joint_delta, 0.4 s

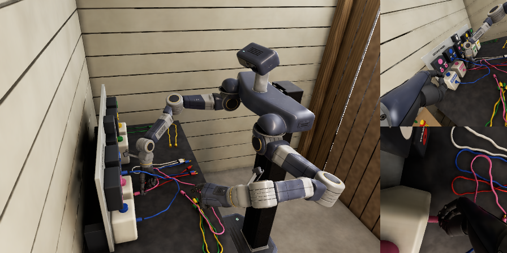R joints 6 84 -111 51 111 -58 152, 599 40 64, 27 75 -60, -29 -53 -80, 0, tips 16 47 123, 28 56 126, 6 47 124, -10 43 56, -22 42 51. L joints 96 90 -71 81 135 -81 -48, 406 425 336, 13 -32 -94, -75 58 -30, 0, tips 32 -78 94, 29 -110 121, 5 -40 64, -10 -38 58, -22 -38 54. Torso joints 603. Base. Camera 639 1028 1014, -23 -83 -51, -97 25 2

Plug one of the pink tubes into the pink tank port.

R492502511461498501479500t505531481i491481491m499484490r499499500l501499500 L496500498497498501500500t500500500i500500500r500500501l500500500 B500500500
